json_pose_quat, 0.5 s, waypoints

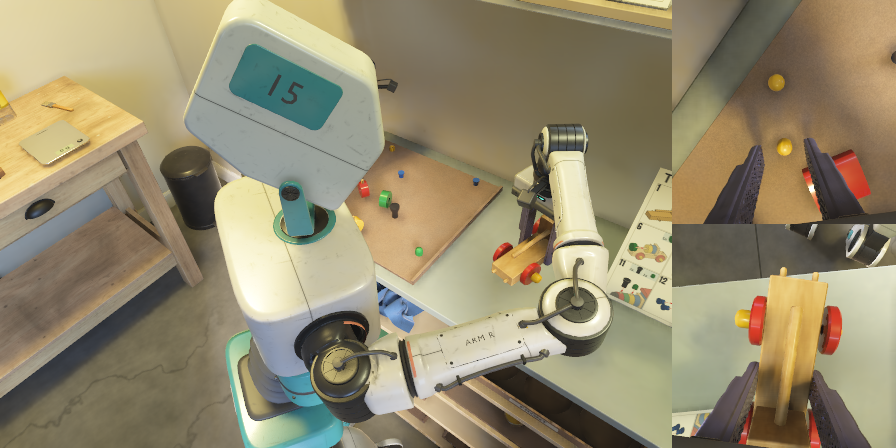R 505 -48 201, 1 0 -100, -26 97 0, 52. L 403 640 44, 0 0 -100, -26 -97 0, 44. Base. Camera -5 -581 987, 15 69 -70, 94 -32 -12
{"right": {"position": [0.505, -0.048, 0.201], "rotation": [0.004, -0.129, 0.992, 0.000], "gripper": 0.052}, "left": {"position": [0.403, 0.640, 0.044], "rotation": [0.001, -0.991, 0.132, 0.000], "gripper": 0.044}, "base": [0.000, 0.000, 0.000]}

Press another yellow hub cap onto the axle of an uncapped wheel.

{"right": {"position": [0.505, -0.048, 0.202], "gripper": 0.042}, "left": {"position": [0.402, 0.640, 0.022], "rotation": [-0.003, -0.991, 0.132, 0.002]}}
